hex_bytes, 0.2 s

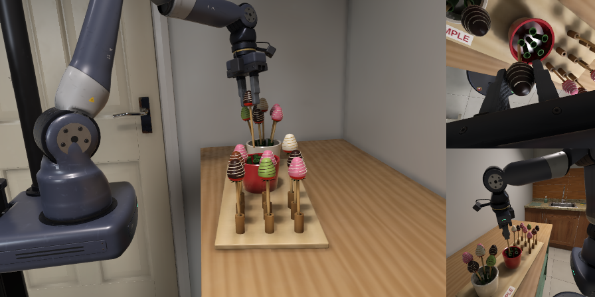R 67 129 970, 6 97 -23, 67 -21 -71, 32. Base. Camera 371, -1 26 97, 100 5 0

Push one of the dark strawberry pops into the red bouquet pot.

7F87FD809800800800BA6800800800
